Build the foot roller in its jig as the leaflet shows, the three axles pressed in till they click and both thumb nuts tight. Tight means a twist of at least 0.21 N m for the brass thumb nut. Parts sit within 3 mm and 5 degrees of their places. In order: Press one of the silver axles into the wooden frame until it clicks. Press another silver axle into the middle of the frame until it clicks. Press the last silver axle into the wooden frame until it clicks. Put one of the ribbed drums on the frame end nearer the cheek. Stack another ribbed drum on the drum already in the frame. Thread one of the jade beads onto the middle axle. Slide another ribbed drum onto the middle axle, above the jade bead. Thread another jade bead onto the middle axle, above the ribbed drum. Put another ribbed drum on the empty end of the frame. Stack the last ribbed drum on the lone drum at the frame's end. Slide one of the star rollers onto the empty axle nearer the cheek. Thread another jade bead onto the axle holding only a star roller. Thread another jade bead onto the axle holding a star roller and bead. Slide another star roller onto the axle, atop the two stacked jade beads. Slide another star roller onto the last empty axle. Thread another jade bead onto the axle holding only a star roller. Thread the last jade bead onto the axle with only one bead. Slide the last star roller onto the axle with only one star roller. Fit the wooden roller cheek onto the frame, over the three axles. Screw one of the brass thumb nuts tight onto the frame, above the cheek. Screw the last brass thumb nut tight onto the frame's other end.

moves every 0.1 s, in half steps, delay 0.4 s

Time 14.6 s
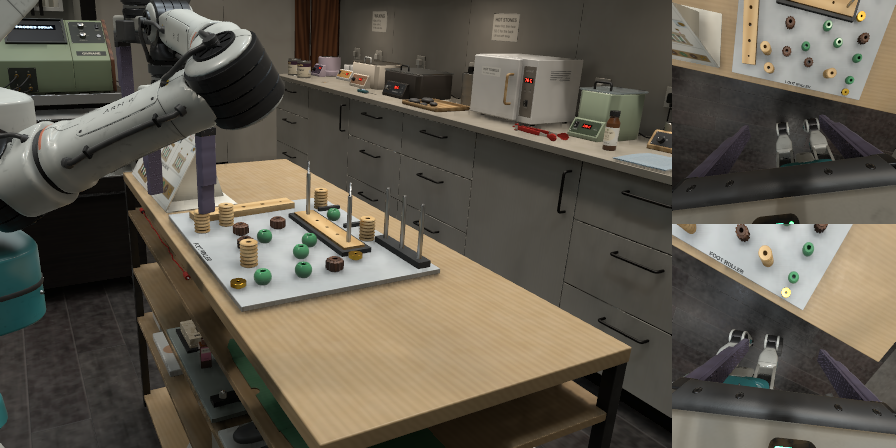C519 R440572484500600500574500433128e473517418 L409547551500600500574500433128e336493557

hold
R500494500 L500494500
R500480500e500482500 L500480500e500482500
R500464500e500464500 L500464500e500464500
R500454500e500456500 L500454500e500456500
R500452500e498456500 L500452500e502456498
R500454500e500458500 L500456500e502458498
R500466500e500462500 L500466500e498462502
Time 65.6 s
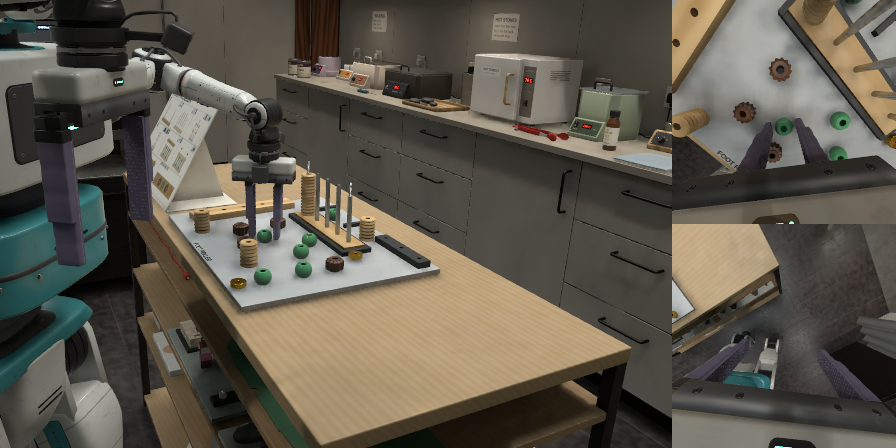C519 R441557404500600500482500402128e403502340 L463617569500600500599500487043e398532601

L500500500500500500460
L500502500500500500460
hold
L500500500500500500463
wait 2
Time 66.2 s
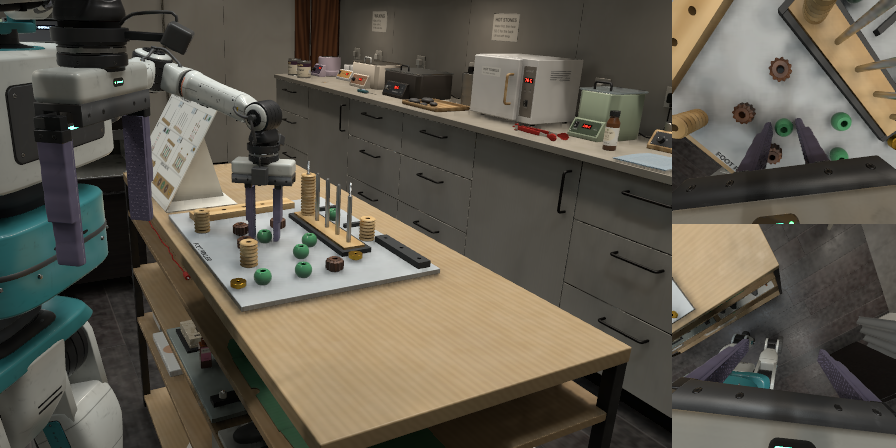C519 R441557404500600500482500402128e403502340 L463618569500600500599500487037e398532601

hold
L504474501
L509444504500502500500
L527424513500510500500
L545416521500518500500
L556412525500522502500
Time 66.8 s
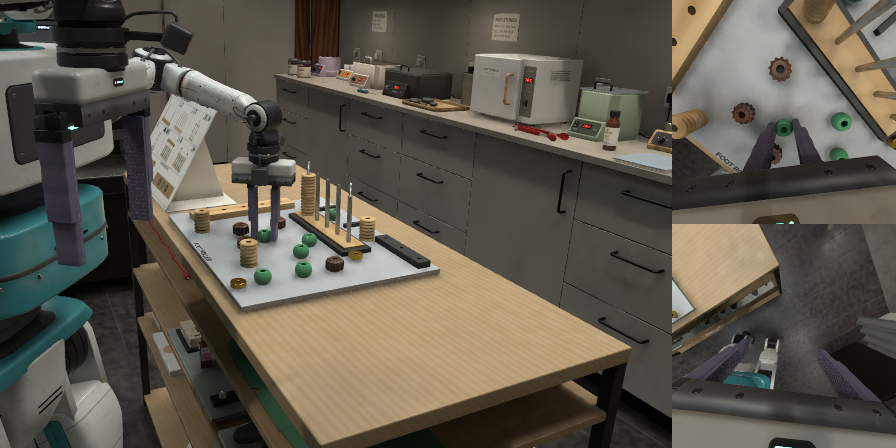C519 R441557404500600500482500402128e403502340 L464616569500600500599500487032e397532601

L559414528500522502500
L561416528500522500500
L563422530502522498500
L574442533502522500500
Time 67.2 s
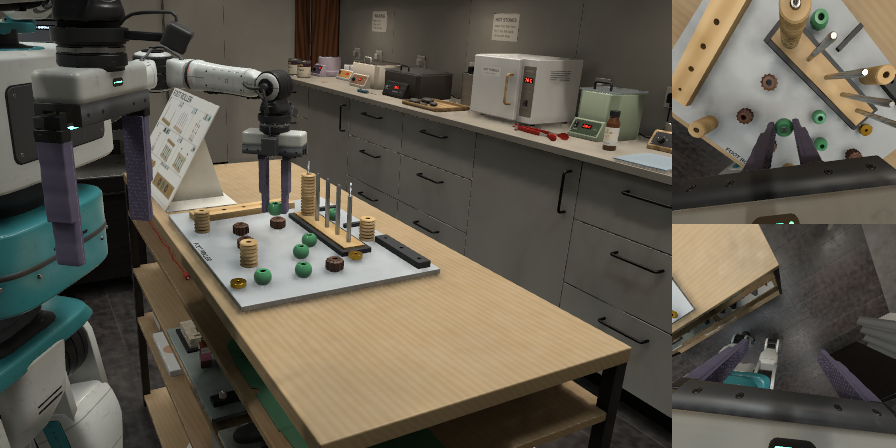C519 R441557404500600500482500402128e403502340 L472598573500600500597500476032e402533600

L584464538502522500500
L568494531502518500500e557498480
Re498496498 L545514521502514498500e530496488
Re502506500 L523516512
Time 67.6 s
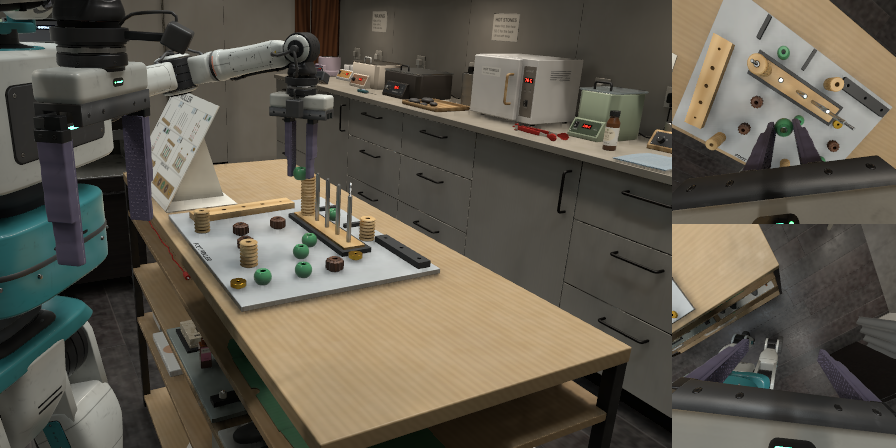C519 R441557404500600500482500402128e403502340 L486581580500600499591500460032e416534598

hold
L500502500502500500500
hold
hold
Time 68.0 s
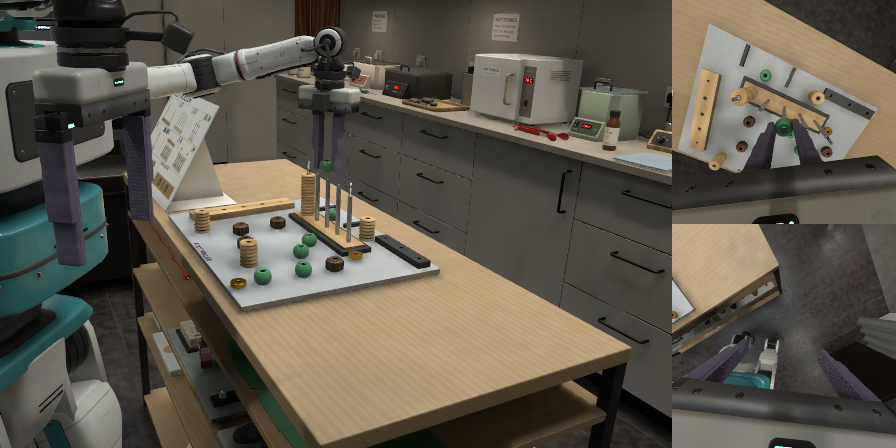C519 R441557404500600500482500402128e403502340 L497582585500600499587500450032e426534595

hold
L500516500
L500532500
L500546500
L500552500
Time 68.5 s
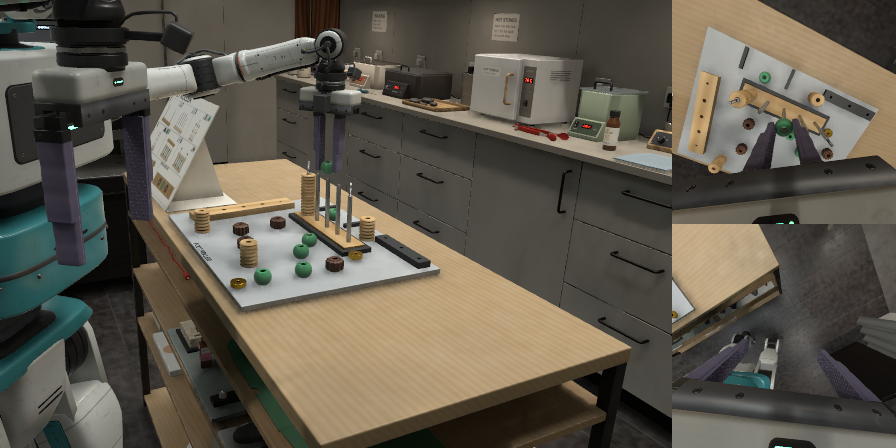C519 R441557404500600500482500402128e403502340 L497582585500600500587500450032e425534595

L500556500
L500558500
L500560500
L500560500
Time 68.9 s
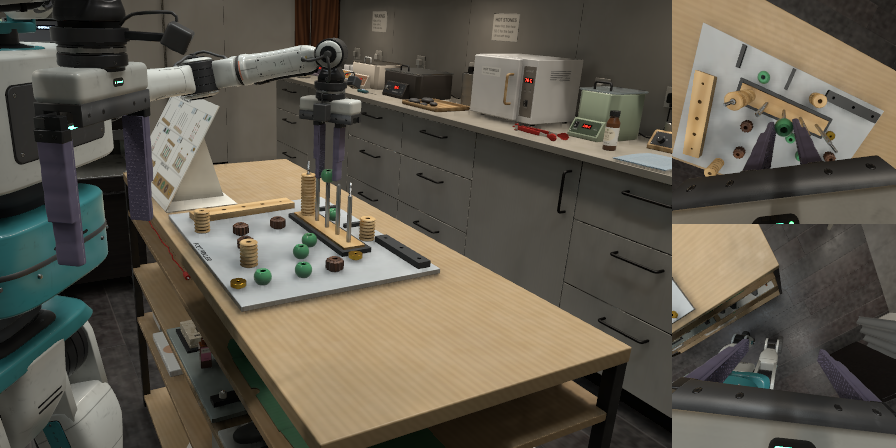C519 R441557404500600500482500402128e403502340 L497588585500600500587500450032e424535595

L500560500
L500556500
L500540500
L500522500500500500510
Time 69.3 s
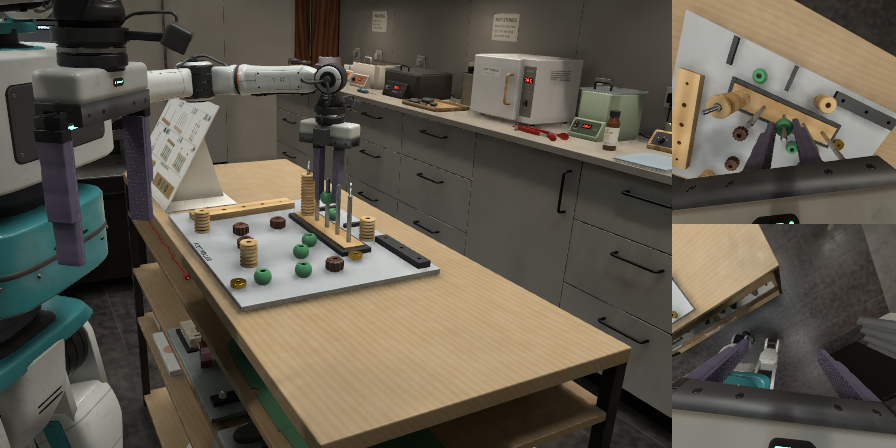C519 R441557404500600500482500402128e403502340 L497603585500600500587500450032e423537596

L500508500500500500509
hold
L500500500
hold
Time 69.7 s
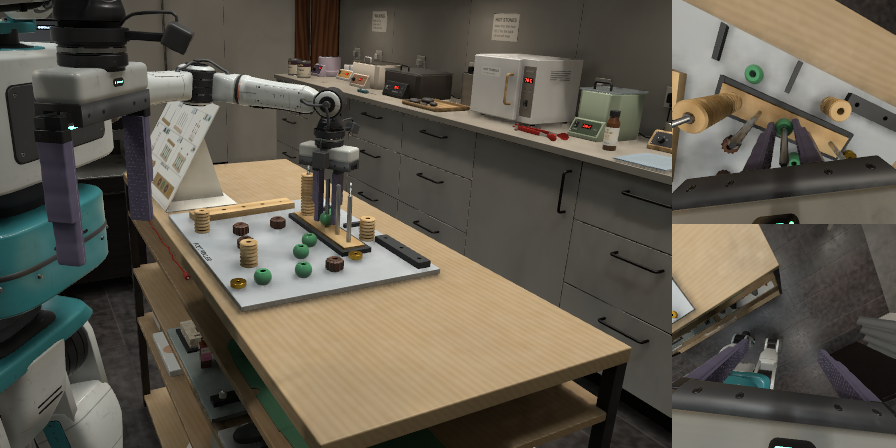C519 R441557404500600500482500402128e403502340 L497613585500600500587500450032e423538595

hold
hold
hold
L500476500
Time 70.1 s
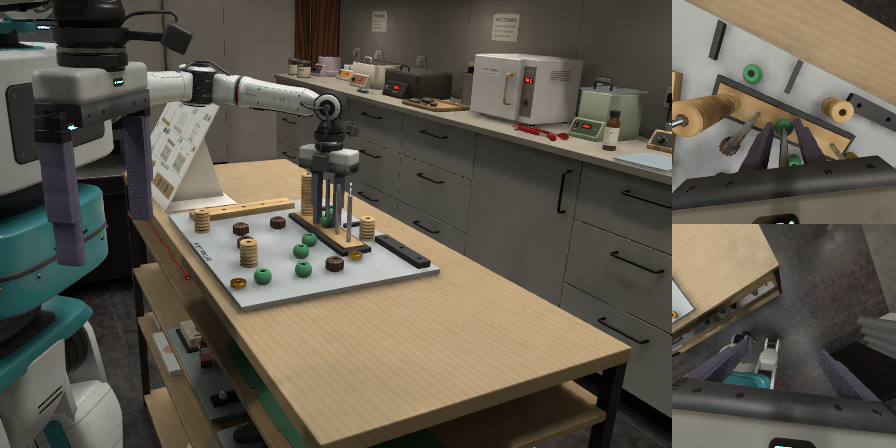C519 R441557404500600500482500402128e403502340 L497614585500600500587500450041e423538595

L500448500
L500422500
L500406498500500500505
L492404489
L480416474500498500500
L461458451500496500500
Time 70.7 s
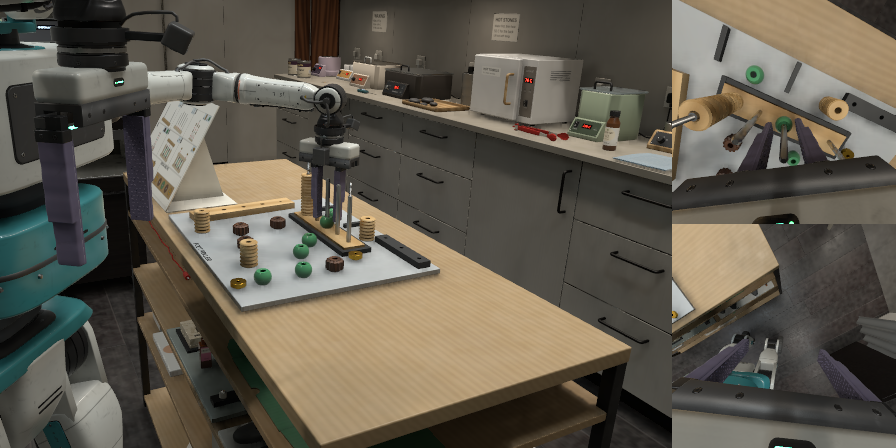C519 R441557404500600500482500402128e403502340 L497606585500600500587500450041e423537596

L447500432500494500500
L439524425500494502500
L439530423498494502500
L438534421498494502500
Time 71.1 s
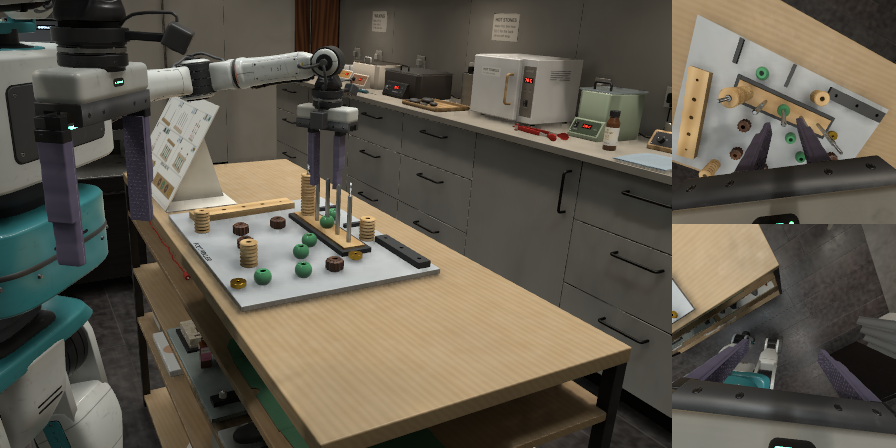C519 R441557404500600500482500402128e403502340 L494587580501600500587499451046e421535596

L438534419498494500500
L438534421498494500500
L438532421498494502500
L439532423496494503500
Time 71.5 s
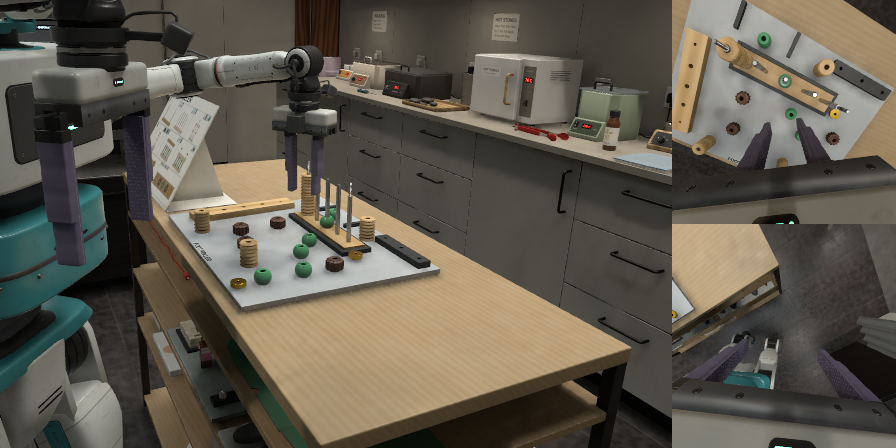C519 R441557404500600500482500402128e403502340 L483591566501600501589500454046e416534598

L444532426496494501500
L455526440498496500500
L466518456498498502500
L481510477498498502500
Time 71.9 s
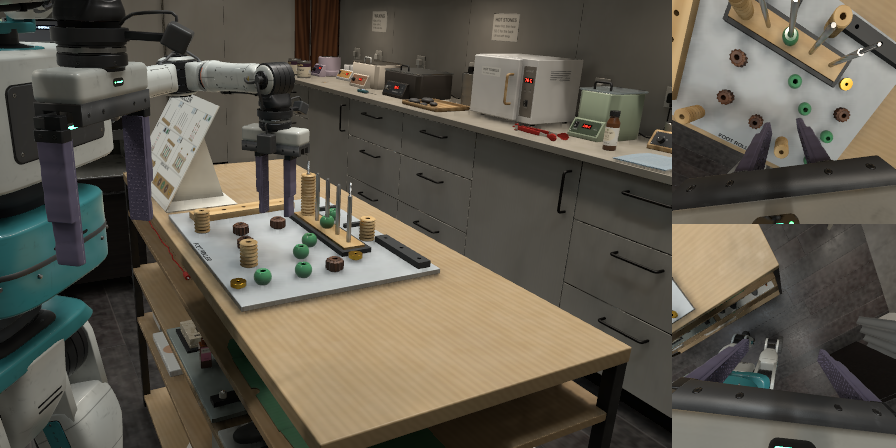C519 R441557404500600500482500402128e403502340 L468599547500600501591500459046e414535598

L494504493
L500502498
L500502500
hold
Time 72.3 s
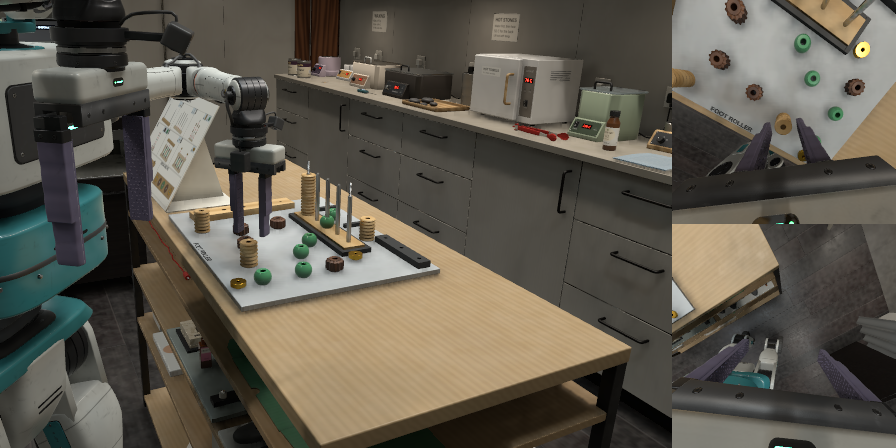C519 R441557404500600500482500402128e403502340 L460603536500600500592500462046e417536598

hold
hold
L502516502
L502534502
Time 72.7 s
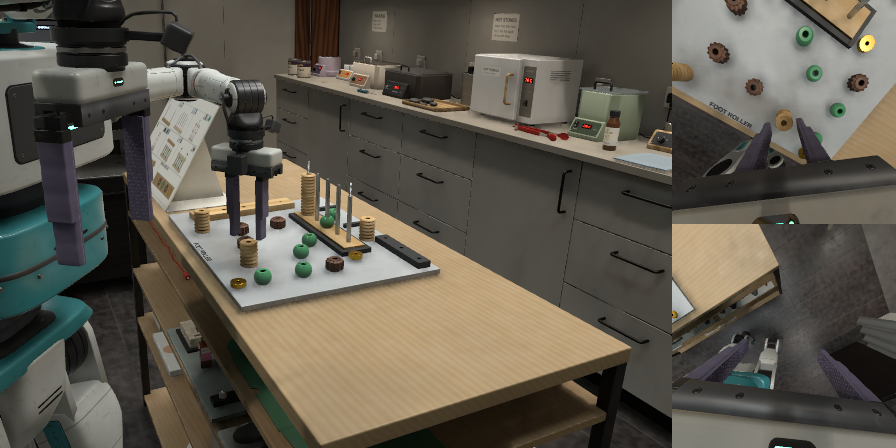C519 R441557404500600500482500402128e403502340 L459604535500600500592500462046e417536598

L500542502
L500538500
L500528500
L500518500
hold
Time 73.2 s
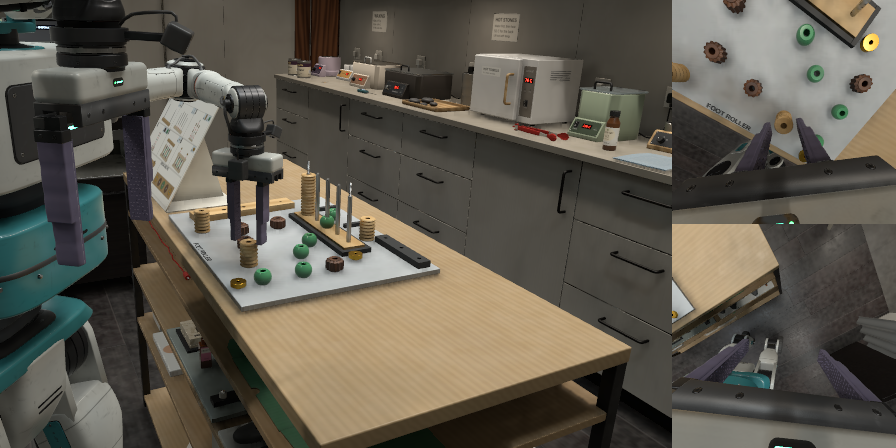C519 R441557404500600500482500402128e403502340 L459608535500600500592500462046e417536598

hold
L500500500500500500460
L500500500500500500460
L500500500500500500460
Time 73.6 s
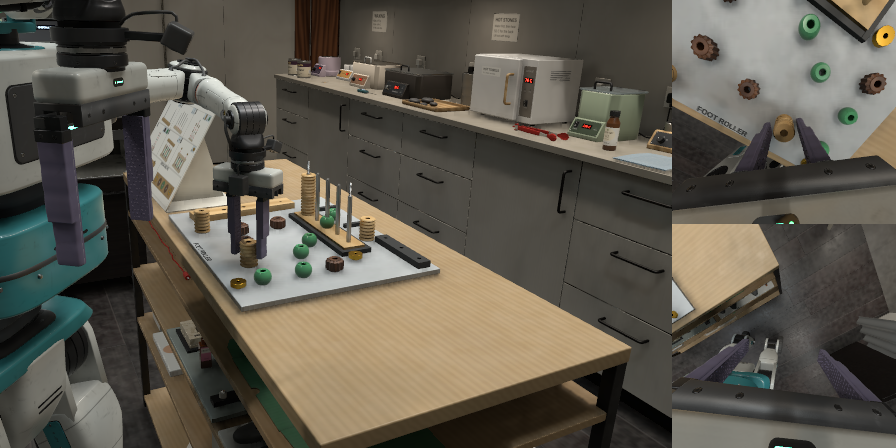C519 R441557404500600500482500402128e403502340 L459614535500600500592500462046e418537597

hold
hold
L500500500500500500466
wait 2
L503478504
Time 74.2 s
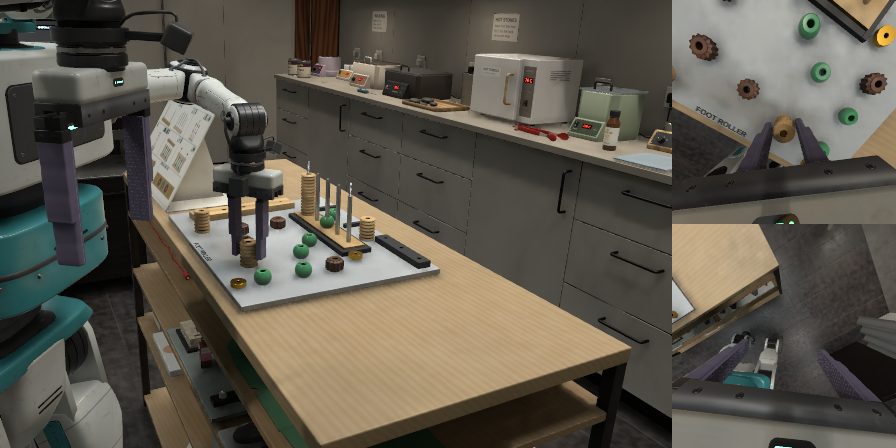C519 R441557404500600500482500402128e403502340 L459614535500600500592500462034e418537597

L506454511
L520438528
L536434546
L546436556
L550440561
